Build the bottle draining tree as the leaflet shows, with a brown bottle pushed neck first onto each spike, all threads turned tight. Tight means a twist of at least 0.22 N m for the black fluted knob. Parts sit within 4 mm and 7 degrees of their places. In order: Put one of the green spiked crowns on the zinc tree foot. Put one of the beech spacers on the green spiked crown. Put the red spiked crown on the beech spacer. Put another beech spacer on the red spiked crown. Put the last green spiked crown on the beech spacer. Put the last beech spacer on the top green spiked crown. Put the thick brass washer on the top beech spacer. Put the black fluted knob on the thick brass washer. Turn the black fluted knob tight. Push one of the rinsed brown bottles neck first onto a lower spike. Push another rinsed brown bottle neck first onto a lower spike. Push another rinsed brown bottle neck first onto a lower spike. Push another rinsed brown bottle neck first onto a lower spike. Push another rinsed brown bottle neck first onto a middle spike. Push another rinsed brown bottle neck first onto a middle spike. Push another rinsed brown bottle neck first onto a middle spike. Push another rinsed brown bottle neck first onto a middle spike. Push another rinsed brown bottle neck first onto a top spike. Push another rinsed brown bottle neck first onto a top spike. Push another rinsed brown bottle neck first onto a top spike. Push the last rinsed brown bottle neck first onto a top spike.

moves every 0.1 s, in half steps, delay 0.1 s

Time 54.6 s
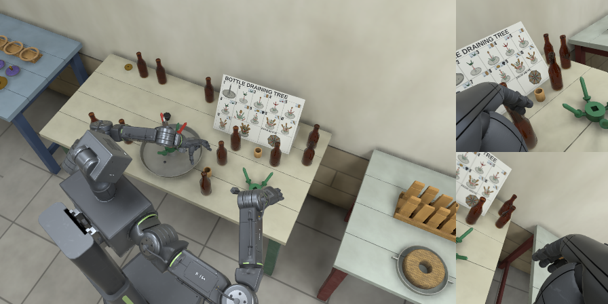C557 R528825403500600500570500571081t513490603i518589604m503590605r489590602l476588586e503794313 L465868481530591471431500428081t512510603i520411604m505410605r492466556l482467550e363845494

L508598547500486500500
L510620553500486500500
L510634550502484499500
L508632542502486499500e507534470
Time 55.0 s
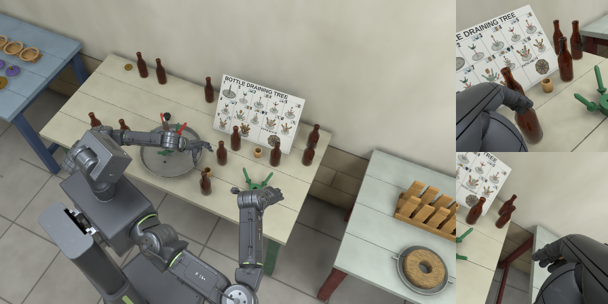C557 R528825404500600500570500571081t513490603i518589604m503590605r489590602l476588586e503794313 L467884488532591473436499423081t512510603i520411604m505410605r492466556l482467550e362849491

L504620533
L502592522502494499500
L500566514
L500538507500496500500
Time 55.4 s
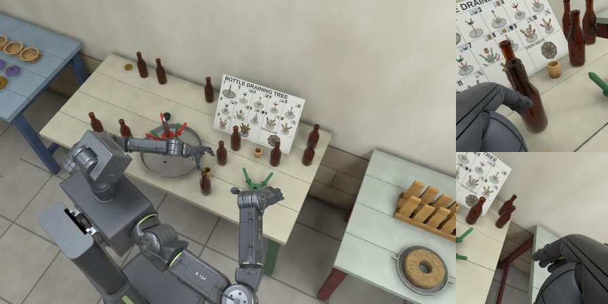C557 R528825404500600500570500571081t513490603i518589604m503590605r489590602l476588586e503794313 L468903494534591475440500420081t512510603i520411604m505410605r492466556l482467550e364854486

hold
hold
hold
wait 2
L497526499t500491502i500504501m500504500
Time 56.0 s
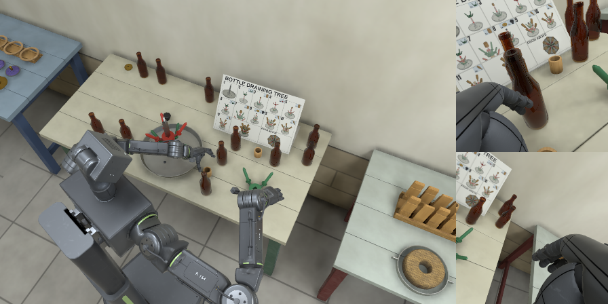C557 R528825404500600500570500571081t513490603i518589604m503590605r489590602l476588586e503794313 L468906494534591475441500419081t512510603i520411604m505410605r492466556l482467550e364856485

L497554499t500490502i500509501m500510500
L497578499t500491501i500512501m500512500
L497586499t500495500m501512500
L497578499t500497500i500503499m501505500
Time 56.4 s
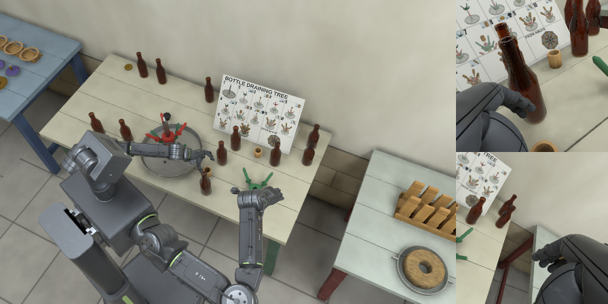C557 R528825403500600500570500571081t513490603i518589604m503590605r489590602l476588586e503794313 L468913494534591475441499419069t512501605i520420606m505419605r492466556l482467550e365858482

L496566498502500499500t500495500i500503500m500504500
L497546499t500494500i500501500
L497528499t501483499i500507500m500508499r500500498l500500499
Lt500498500i500501500m500501500r499500500l499500500
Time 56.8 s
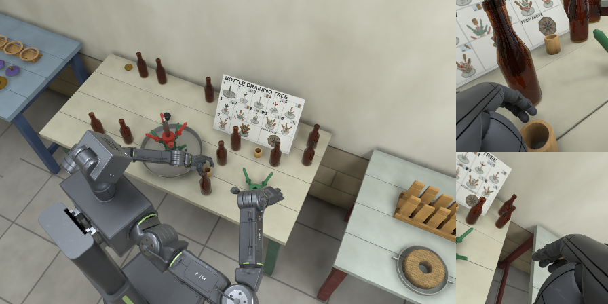C557 R528825404500600500570500571081t513490603i518589604m503590605r489590602l476588586e503794313 L468924494534591475441500419059t512496605i520425606m505425605r492466556l482467550e368861478

Lt500502500r500500501l500500501
Li500498500r500500501l500500501
hold
hold
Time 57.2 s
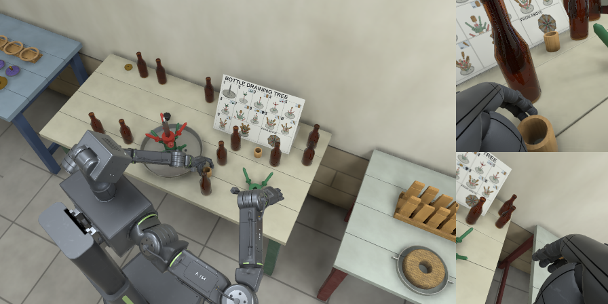C557 R528825403500600500570500571081t513490603i518589604m503590605r489590602l476588586e503794313 L468925494534591475441500419054t512493605i520426606m505427605r492466556l482467550e368862478

L499504498t500497500i500502500m500503500
Lt500491500i500507500m500508500
Lt500488500i500511500m500512500
Lt500489500i500511500m500512500
L498502501t500490500i500512500m500512500
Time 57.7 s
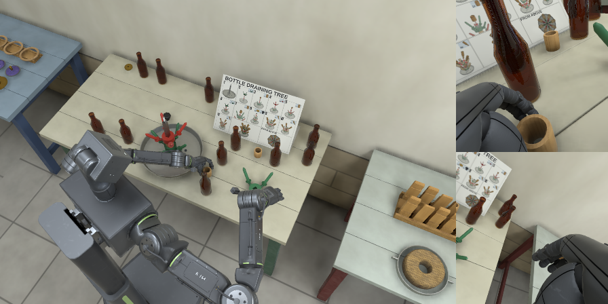C557 R528825403500600500570500571081t513490603i518589604m503590605r489590602l476588586e503794313 L468926494534591475441500419042t512488605i520432606m505433605r492466556l482467550e368862477

Lt500498500i500506500m500502500
Lt500494498i500501499m500503498r500500499l500500499
Lt501486496i499503498m500505497r500500497l501500498
Lt501487497i499502499m500505498
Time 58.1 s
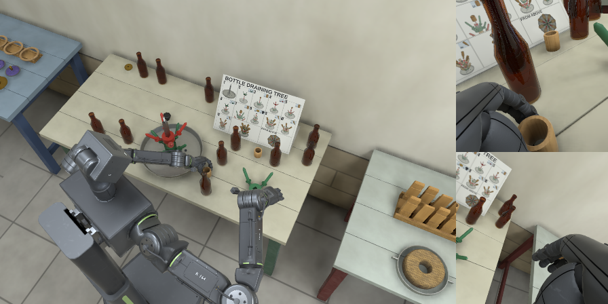C557 R528825403500600500570500571081t513490603i518589604m503590605r489590602l476588586e503794313 L468926494534591475441500419034t513485605i520440606m505438606r492466555l482467550e368862478

L499502498t501487498i499505499m500507498l501500498
Li499506499m500508498r500500498l501500498
Lt500489498r500500498
Lr500500498l500500498
